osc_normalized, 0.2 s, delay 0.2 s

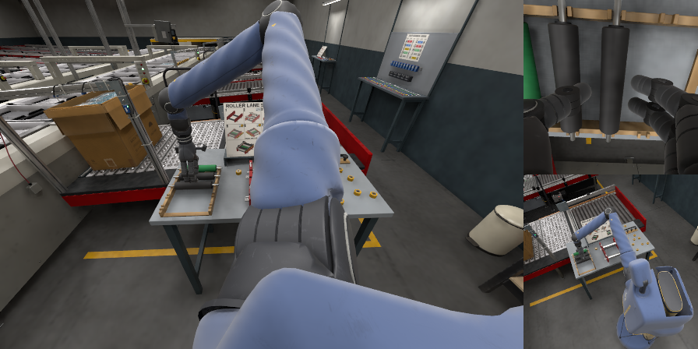R 593 -706 98, 0 1 -100, -32 95 1, 46, tips 0 -35 176, 15 33 178, -15 34 178. Base. Head -74 37. Camera 77 -93 653, 22 -77 -60, -96 -28 0

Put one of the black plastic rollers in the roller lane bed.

[0.011, 0.006, -0.115, 0.000, 0.000, 0.000, 0.39, 0.000, 0.000, 0.000, 0.000, 0.000, 0.000, 0.000, 0.000, 0.000, 0.000, 0.000, -0.001, 0.000, 0.000]
